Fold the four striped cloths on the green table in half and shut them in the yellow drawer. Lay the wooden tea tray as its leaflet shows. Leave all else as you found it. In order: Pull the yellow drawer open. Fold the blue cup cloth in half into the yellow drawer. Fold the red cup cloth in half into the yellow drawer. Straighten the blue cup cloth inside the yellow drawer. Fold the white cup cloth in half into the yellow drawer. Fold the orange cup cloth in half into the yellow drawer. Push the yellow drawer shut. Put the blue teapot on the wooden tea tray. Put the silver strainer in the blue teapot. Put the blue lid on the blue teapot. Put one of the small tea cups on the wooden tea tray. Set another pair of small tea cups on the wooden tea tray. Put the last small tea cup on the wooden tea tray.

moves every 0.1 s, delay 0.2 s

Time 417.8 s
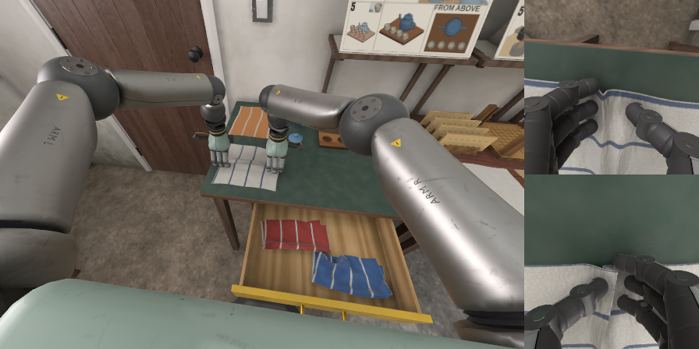C552 R514644376499600497485497401014t500488643i523511645m500520647r477511645e544549313 L461645385500600500515500599027t500524645i523479647m500479647r477480647e423541328

Rt500508496i500495498m500489497r500495498 L501502500t500494500i500506500m500506500r500506500
Rt500515493i500492497m500485496r500491497 L501502501
Rt500514493i500492497 L501502502t500494499i500507499m500507499r500507499
Rt500511495m500490497r500494498 L501503502t500494499i500507499m500502499r500507499
Ri500496499m500489497r500495499 L501503503t500494500i500507500
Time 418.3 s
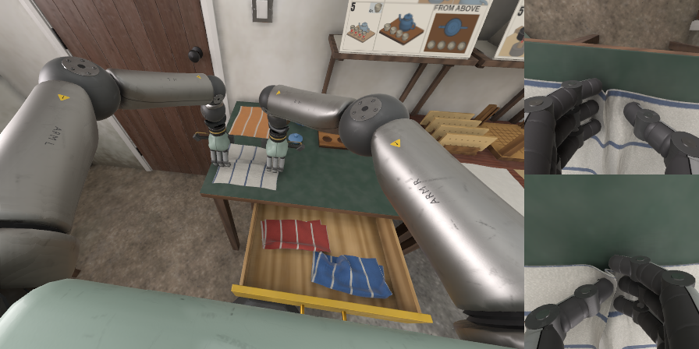C552 R514645376500600497485497401002t500494640i523506644m500514645r477506644e544549313 L461645385500600499515501599023t500520645i523483648m500480648r477484647e424541329

L501502503t500495500i500506500r500506500
Rt500508497i500498500r500495499 L501502503t500495500i500506500m500502499r500505500
Rm500488496 L501502502t500495500i500507500r500505500
Rt500509496i500498500r500495498 Lt500495500i500506499r500502499
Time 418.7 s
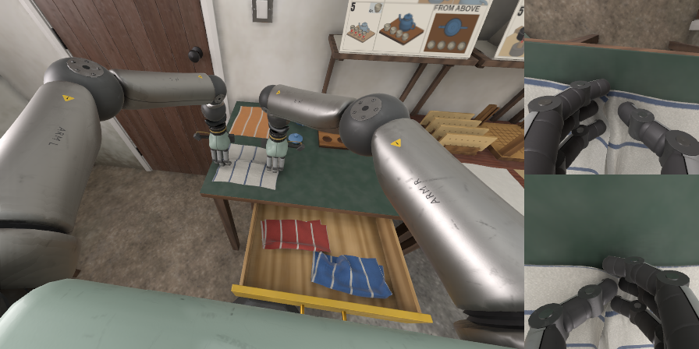C552 R514644376499600497486497401000t500496639i523501642m500514646r477505644e544549313 L461645386500600499515501599017t500515645i523490647m500480647r477489647e425542329

Rm500487496r500494498 Lt500495500i500506499
Lt500495500i500506499
Ri500498500 Lt500495500i500504500
Rt500509496r500494498 Lt500495500
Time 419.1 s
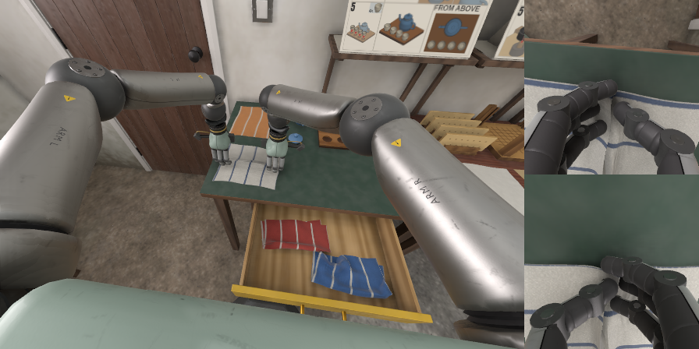C552 R514644376499600497486497401000t500497640i523500643m500515647r477504644e544549313 L462645387500600500515500599011t500510645i523497647m500481646r477489647e425542329

Rt500510495m500486495 L500502498t500494498i500502499m500503500r500504499
Ri500499499 Lt500487493i500506497m500508498r500508497
Rm500485495r500494497 Lt500480488i500510494m500512496r500512495
Rt500510495 Lt500481489r500512495
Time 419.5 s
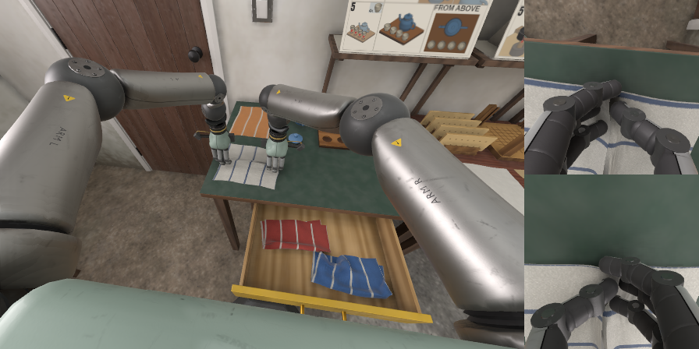C552 R514644376499600497486497401000t500497640i523498643m500515647r477503644e544549313 L462645387500600500515500599008t500507645i523500646m500482646r477491647e425542329

Lt500485491i500506497
Rr500494498 Lr500509497
hold
hold
R501501499i500499500 L500500500
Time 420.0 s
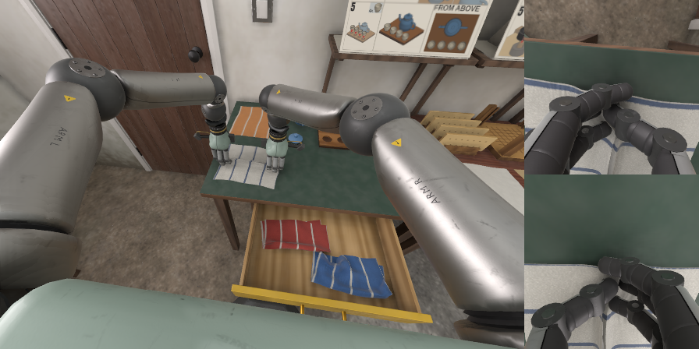C552 R514644377499600497486497401000t500497641i523498642m500514647r477503645e544549313 L462645386500600499515501599000t500501642i523510641m500483645r477495645e425542329

R501500499t500511494 L500499500
R501499498 L500499500
Rr500494497
Rm500484494
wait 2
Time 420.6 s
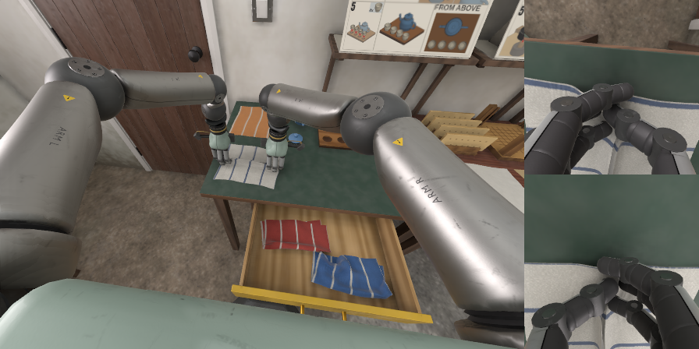C552 R514644376499600497486497401000t500497641i523497642m500514647r477502644e545548313 L462645386500600499515501599000t500501642i523510641m500483646r477495645e425542329

R502496498 L500495499
R502492498501500500500 L500491499
R501489498 L500488499
R501487498502500500500 L500487498
R501486498 L500485498501499500500
